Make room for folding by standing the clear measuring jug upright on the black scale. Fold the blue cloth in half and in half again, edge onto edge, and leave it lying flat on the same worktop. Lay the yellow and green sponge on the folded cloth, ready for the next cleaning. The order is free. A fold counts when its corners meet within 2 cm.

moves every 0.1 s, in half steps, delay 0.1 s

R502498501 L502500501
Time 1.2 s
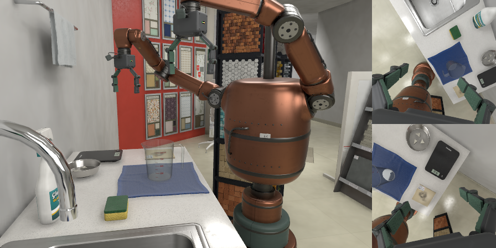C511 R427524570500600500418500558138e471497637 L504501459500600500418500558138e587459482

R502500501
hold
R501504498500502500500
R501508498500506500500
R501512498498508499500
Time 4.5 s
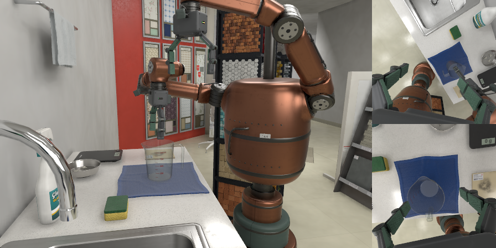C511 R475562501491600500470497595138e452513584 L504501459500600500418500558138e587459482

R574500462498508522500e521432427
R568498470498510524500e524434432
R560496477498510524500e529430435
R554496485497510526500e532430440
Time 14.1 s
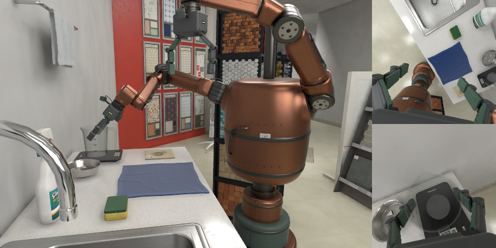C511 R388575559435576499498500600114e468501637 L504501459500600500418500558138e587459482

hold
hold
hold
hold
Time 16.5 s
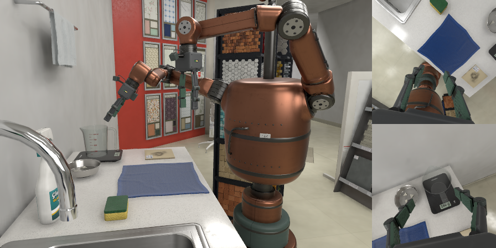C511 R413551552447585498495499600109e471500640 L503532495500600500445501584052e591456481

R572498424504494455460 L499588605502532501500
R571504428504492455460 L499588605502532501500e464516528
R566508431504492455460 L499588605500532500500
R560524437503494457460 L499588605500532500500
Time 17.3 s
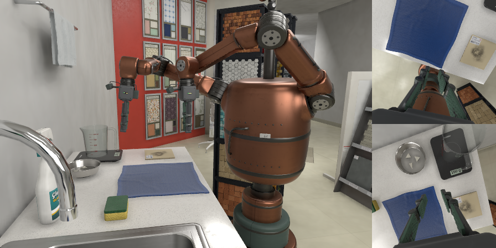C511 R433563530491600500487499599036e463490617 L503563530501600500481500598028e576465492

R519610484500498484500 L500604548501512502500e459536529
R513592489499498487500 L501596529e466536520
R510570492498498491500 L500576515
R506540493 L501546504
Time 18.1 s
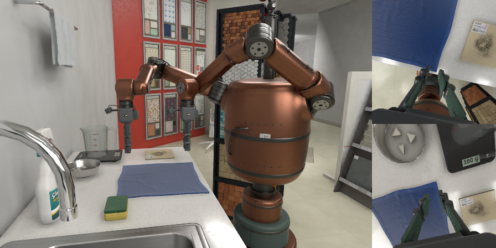C511 R436582528500600500486500599028e460493611 L502582537500600500486500599028e569472496

hold
hold
R502518501 L502518501
R502540501 L500540500
R502564499 L502564499
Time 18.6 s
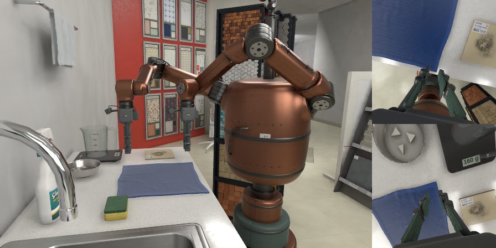C511 R436585528500600500486500599028e460493610 L502585537500600500486500599028e568473496

R501572498 L501572498e478528513
R502568499 L502568499
R502556499 L502556499
R504536499 L502536499
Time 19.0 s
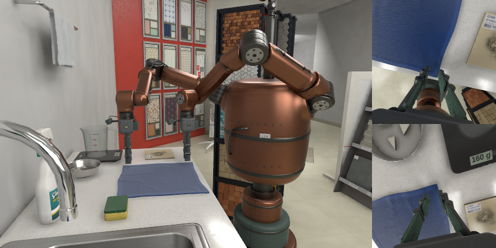C511 R436597527500600500486500599028e458496607 L502597536500600500486500599028e564478498

hold
hold
hold
hold
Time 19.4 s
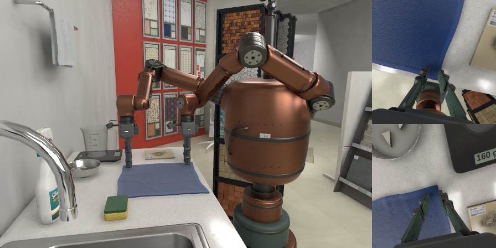C511 R437599527500600500486500599028e457497607 L503599536500600500486500599028e564479498

R500498500
R500500500 L500500500
R500502500 L500502500
R500506500 L502506501
R500508500 L502508501
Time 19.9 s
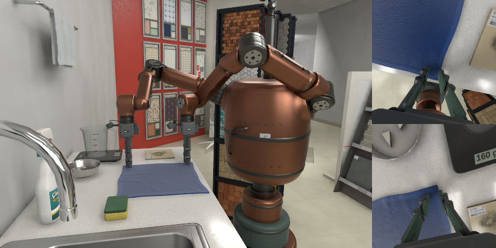C511 R437599527500600500486500599028e457497607 L502599536500600500486500599028e563479498

R501508498 L501508498
R503508497 L501506496
R503508495500500500490 L502506492500500500490
R502506492500500500490 L503506490500500500490
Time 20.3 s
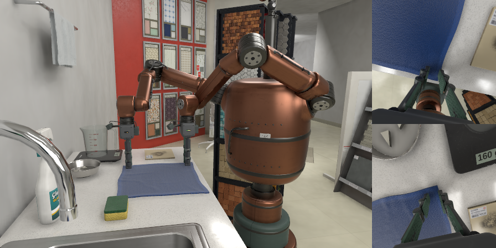C511 R437600527500600500486500599028e457497606 L503600536500600500486500599027e563480498

R502506492500500500490 L503506490500500500490
R502506492500500500490 L502504492500500500490
R502504494500500500491 L502504492500500500492
R502506492 L502504492
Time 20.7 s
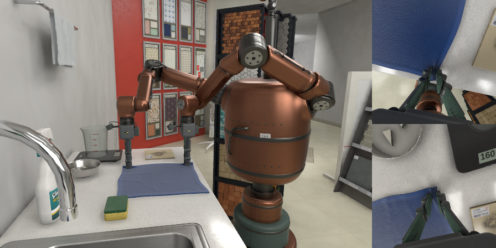C511 R437600525500600500486500599008e457497605 L503600535500600500486500599007e564480497

R502504494500500500495 L502504492500500500495
hold
L503506497
R502506499
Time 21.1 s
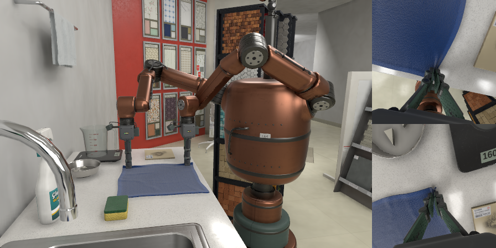C511 R437600525500600500486500599004e457497604 L503600534499600500486500599004e564480497

hold
hold
hold
hold
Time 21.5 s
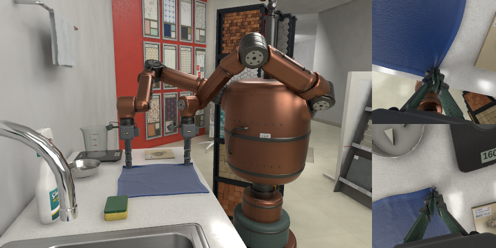C511 R437600525500600500486500599003e457497604 L503600534499600500486500599003e564480497

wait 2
R504486485 L504488485
R507468467 L508468469
R509444442 L510444447
R513426429 L512426431
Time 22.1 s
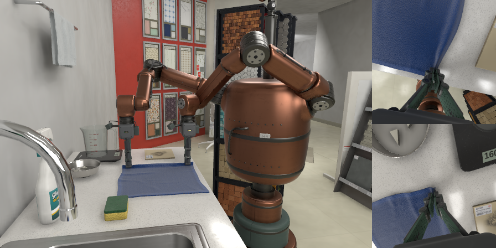C511 R437596520500600499486501599003e457496601 L503596529499600500486500599003e567477493

R516420417502500501500 L515422419e550460443
R518424410 L515426411e555462442
R518436401 L517436405499498498500e552470443
R517448395 L519448397e551480439
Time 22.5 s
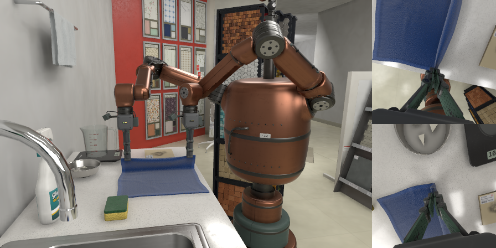C511 R440583505500600500486500599003e457492589 L506583515499600500486500599003e576471482

R519468389 L520468392e547492438
R520488385 L519488387e541502440
R519514387498498499500 L519514389e532516440
R520536392 L518536393e525524445
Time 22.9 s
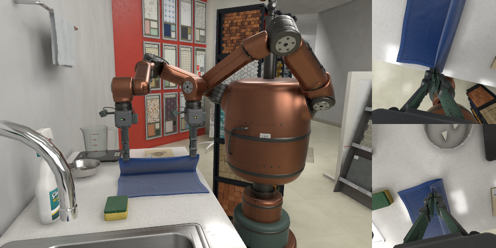C511 R443580486500600501485499599003e459492571 L509580496500600500485500599003e583470472

R518554399 L518554399e516534448
R516564407 L516564407e510538455
R513564419 L515564421e506538460
R512562433 L511558435e502536468
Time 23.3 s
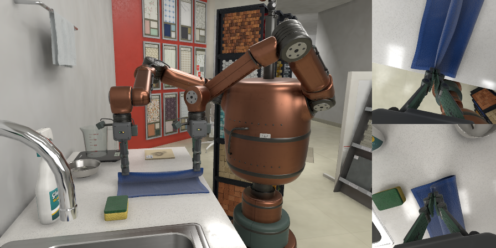C511 R446590469501600501485500599003e462499553 L512590479501600500485500599003e586477463

R509552449499500502500 L509550451e500530477
R508542461 L508542463e499526481
R504528476 L506528477500498500500e499516489
R504512486 L504512486
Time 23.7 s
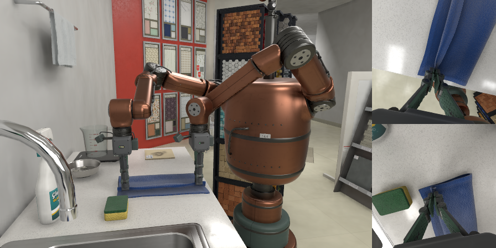C511 R447598461500600501485499599003e465504545 L513598472500600500485500599003e586481459

R502504492 L503502490
R503500490498500499512 L503500488498500499512
R502502484 L503502482
R504502478500500500521 L504502478500500500523
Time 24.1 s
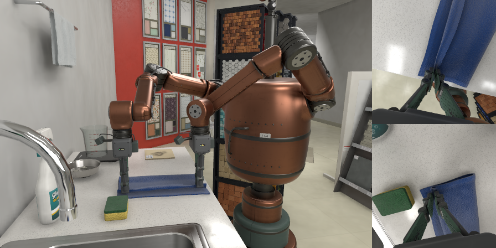C511 R448598459501600500485500599017e465505543 L513598469501600500484500599012e586482458

R504500478 L504500478
R503500480500500500519 L503500480500500500524
R504500485 L502500486
R503498488 L503498490
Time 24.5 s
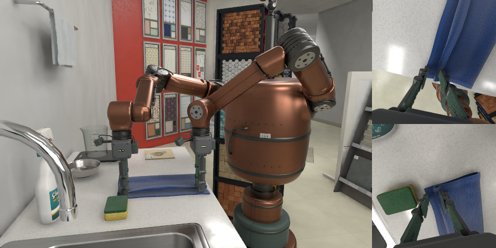C511 R448598456501600500485500599040e467507540 L514598466501600500484500599040e588483457

R503490490 L503490490
R501482488 L504480486
R502472486 L501472488
R503464490e511478490 L500462492
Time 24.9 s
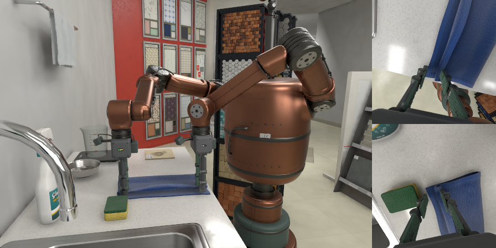C511 R448595454501600500485500599040e468506538 L514595464501600500484500599040e589482456

R503454495e509474498 L502454494
R501446496 L502448494
R502448494 L501452496e515476506
R502460494 L501460496
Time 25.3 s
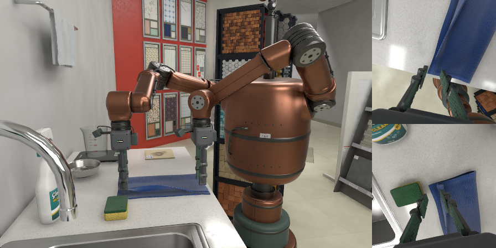C511 R449588453501600500485500599040e470502538 L514588463500600500484500599040e592478456

R501478498 L501476498
hold
hold
hold
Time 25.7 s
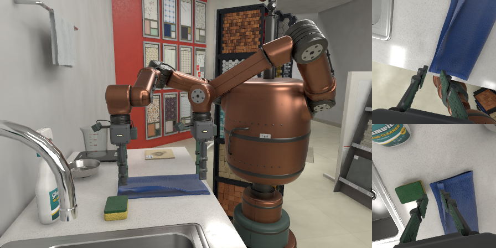C511 R449585453501600500485500599040e470501538 L514585463501600500484500599040e593477457

hold
R502498501
R499502512498500499460
R496508532496500501500
R491516558492500500500
R487524579490500499500
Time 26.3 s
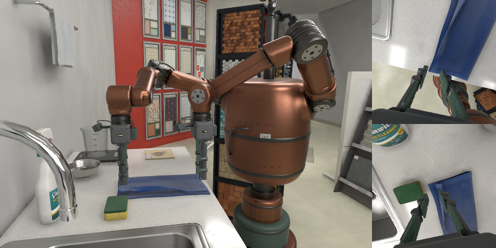C511 R448587458500600497485503599024e467500544 L514585463501600500484500599040e593477457

R487534579488500499500e458486596
R492544562
R497550536
R500552516
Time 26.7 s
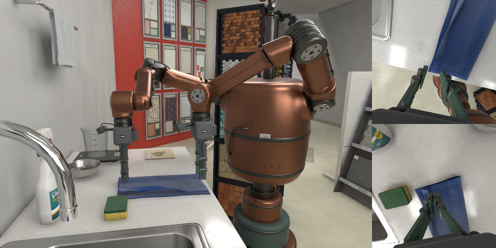C511 R446594468501600493485507599000e461499557 L514585463501600500484500599040e593477456

R501542502
R502524494
R503510488498500499511
R504500485
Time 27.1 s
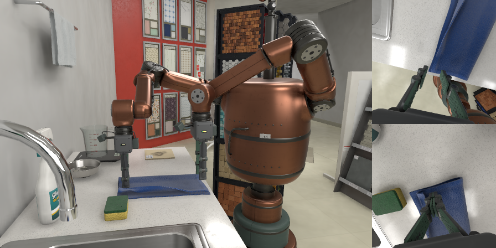C511 R446599468501600492485508599003e460502556 L514585463501600500484500599040e593477457

R504498485500500500523
R504498485
R504500485500500500520
R504500485
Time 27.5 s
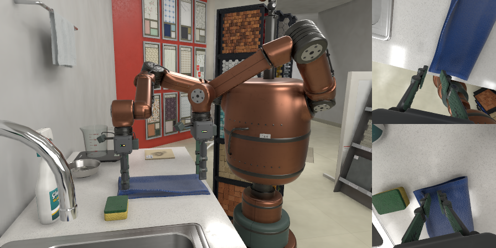C511 R447598465501600493485508599029e461503553 L514585463501600500484500599040e593477457

R502500484500500500517
R502502484
R502502486500500500519
R502502492
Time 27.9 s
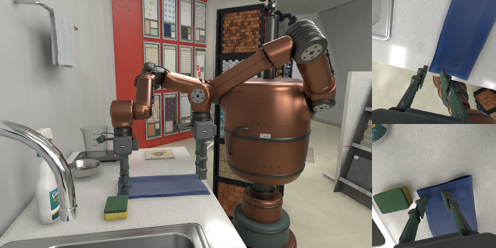C511 R447598462501600493485508599053e462504551 L514585463501600500484500599040e593477457

hold
hold
R500492500
R500478500
